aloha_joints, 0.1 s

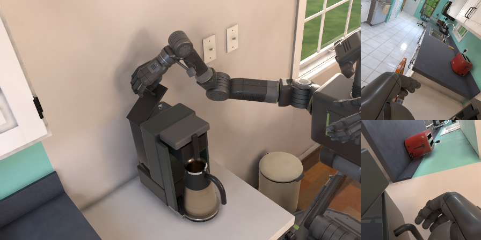R joints 103 48 -33 70 33 -102 -21, 563 -535 445, 8 -51 -86, 100 3 8, 29, tips 15 25 124, 22 68 125, 4 69 125, -12 69 122, -27 71 110. L joints 120 39 -39 135 85 -102 146, 323 61 499, 35 -83 -43, -90 -42 8, 96, tips 15 12 123, 21 -106 124, 4 -106 125, -13 -107 122, -28 -104 102. Torso joints 209. Camera 1113 455 1115, -46 -66 -59, -77 63 -10
[2.091, 0.686, -0.674, 2.349, 1.482, -1.788, 2.549, 1.00, 0.015, 0.012, 0.123, 0.021, -0.106, 0.124, 0.004, -0.106, 0.125, -0.013, -0.107, 0.122, -0.028, -0.104, 0.102, 1.797, 0.837, -0.575, 1.215, 0.579, -1.789, -0.365, 0.30, 0.015, 0.025, 0.124, 0.022, 0.068, 0.125, 0.004, 0.069, 0.125, -0.012, 0.069, 0.122, -0.027, 0.071, 0.110, 0.209]

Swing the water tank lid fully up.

[2.091, 0.686, -0.674, 2.349, 1.482, -1.788, 2.548, 1.00, 0.015, 0.012, 0.123, 0.021, -0.106, 0.124, 0.004, -0.106, 0.125, -0.013, -0.107, 0.122, -0.028, -0.104, 0.102, 1.808, 0.831, -0.578, 1.210, 0.575, -1.795, -0.367, 0.30, 0.015, 0.025, 0.124, 0.022, 0.068, 0.125, 0.003, 0.069, 0.125, -0.012, 0.070, 0.122, -0.027, 0.071, 0.110, 0.209]
